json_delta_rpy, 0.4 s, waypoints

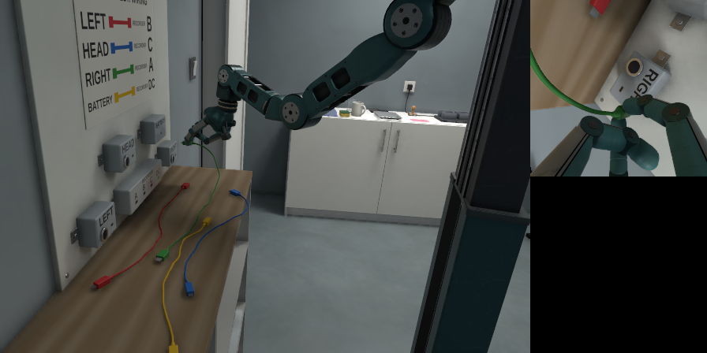R 668 -189 112, 71 17 -68, 66 16 73, 22, tips 0 29 104, 13 7 149, -12 7 149. Base. Camera 128 901 455, 25 -91 -35, -96 -28 6

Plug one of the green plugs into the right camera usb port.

{"arm": {"position": {"x": 1.5, "y": 1.9, "z": -23.8}, "rotation": {"roll": -0.1, "pitch": -0.7, "yaw": 0.8}, "grip": 0.05, "thumb": {"thumb_x": 0.0, "thumb_y": -0.1, "thumb_z": 0.1}, "index": {"index_x": -14.2, "index_y": -8.5, "index_z": -9.2}, "middle": {"middle_x": 13.5, "middle_y": -7.9, "middle_z": -8.9}}}
